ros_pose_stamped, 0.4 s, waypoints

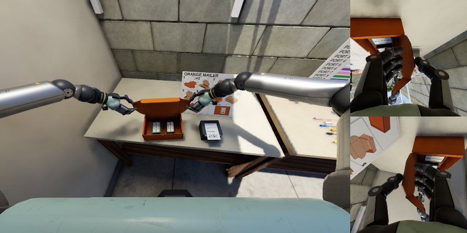R 631 -93 983, 23 66 -72, -96 5 -26, 25, tips 0 -22 145, 23 20 147, 0 21 146, -23 19 147. L 609 257 986, 33 -63 -70, 94 19 27, 25, tips 0 22 145, 23 -21 147, 0 -20 146, -23 -20 147. Base. Head 0 52. Camera 130 0 1496, 62 0 -79, 0 -100 0
right_pose: {position: {x: 0.6312, y: -0.0935, z: 0.9826}, orientation: {x: -0.671, y: 0.639, z: 0.155, w: 0.343}}
right_gripper: {position: 0.0254}
right_thumb: {thumb_x: 0.0000, thumb_y: -0.0222, thumb_z: 0.1450}
right_index: {index_x: 0.0230, index_y: 0.0202, index_z: 0.1466}
right_middle: {middle_x: 0.0000, middle_y: 0.0209, middle_z: 0.1462}
right_ring: {ring_x: -0.0230, ring_y: 0.0194, ring_z: 0.1468}
left_pose: {position: {x: 0.6095, y: 0.2568, z: 0.9861}, orientation: {x: 0.622, y: 0.682, z: -0.130, w: 0.362}}
left_gripper: {position: 0.0247}
left_thumb: {thumb_x: 0.0000, thumb_y: 0.0220, thumb_z: 0.1450}
left_index: {index_x: 0.0230, index_y: -0.0206, index_z: 0.1466}
left_middle: {middle_x: 0.0000, middle_y: -0.0203, middle_z: 0.1465}
left_ring: {ring_x: -0.0230, ring_y: -0.0204, ring_z: 0.1465}
base: {forward: 0.0000, left: 0.0000, turn_left: 0.000}
head: {pan: 0.000, tilt: 0.902}

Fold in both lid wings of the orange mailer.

right_pose: {position: {x: 0.6380, y: -0.0762, z: 0.9654}, orientation: {x: -0.671, y: 0.638, z: 0.152, w: 0.345}}
right_gripper: {position: 0.0199}
right_thumb: {thumb_x: 0.0000, thumb_y: -0.0224, thumb_z: 0.1450}
right_index: {index_x: 0.0230, index_y: 0.0122, index_z: 0.1466}
right_middle: {middle_x: 0.0000, middle_y: 0.0136, middle_z: 0.1464}
right_ring: {ring_x: -0.0230, ring_y: 0.0115, ring_z: 0.1468}
left_pose: {position: {x: 0.6192, y: 0.2424, z: 0.9671}, orientation: {x: 0.621, y: 0.683, z: -0.129, w: 0.362}}
left_gripper: {position: 0.0187}
left_thumb: {thumb_x: 0.0000, thumb_y: 0.0222, thumb_z: 0.1449}
left_index: {index_x: 0.0230, index_y: -0.0127, index_z: 0.1465}
left_middle: {middle_x: 0.0000, middle_y: -0.0130, middle_z: 0.1464}
left_ring: {ring_x: -0.0230, ring_y: -0.0130, ring_z: 0.1465}
base: {forward: 0.0001, left: 0.0000, turn_left: 0.000}
